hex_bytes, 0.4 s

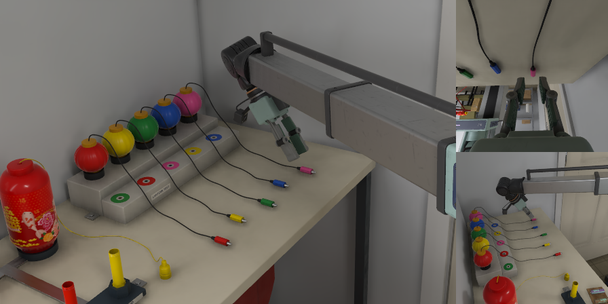R 103 682 1353, 45 83 -32, 57 0 82, 27. Camera 733, -3 45 89, 100 6 0

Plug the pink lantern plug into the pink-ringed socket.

83681F9398037C97FFB71
